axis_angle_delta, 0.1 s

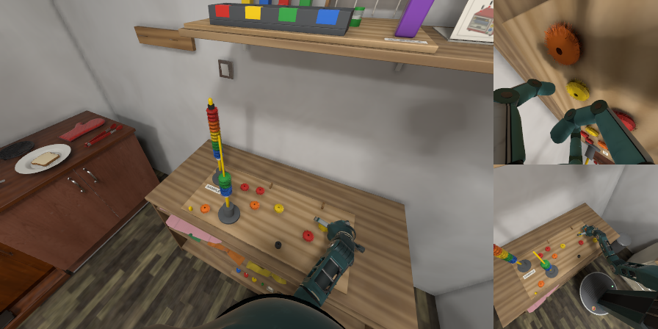R 606 -148 46, 57 26 -78, -66 71 -25, 64, tips 0 -43 144, -19 -11 99, -49 28 152. Base. Head 23 45. Camera 105 32 831, 65 28 -70, 40 -92 0

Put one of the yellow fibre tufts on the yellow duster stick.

position: -0.1 0.1 0.0; rotation: -0.73 0.48 -0.49 0.1; gripper: 6.4; thumb: 0.0 0.0 0.0; index: 0.0 0.0 0.0; middle: 0.0 0.0 0.0
base: 0.0 0.0 0.0
